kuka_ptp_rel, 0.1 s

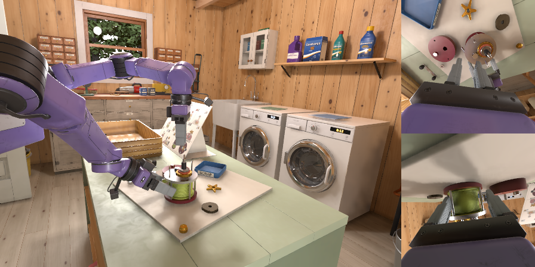R joints 99 -14 49 89 9 53 -76, 492 203 51, 66 49 -56, -60 80 0, 80. L joints 116 51 63 96 75 99 11, 531 263 191, 0 0 -100, 2 -100 0, 30. Torso joints 686. Base. Camera 651 -467 394, -7 97 -23, 100 8 4

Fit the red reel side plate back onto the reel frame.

R: GRIP(70.1)
L: PTP_REL {A1 -0.62, A2 3.42, A3 -0.95, A4 1.43, A5 -1.39, A6 -1.25, A7 4.49}
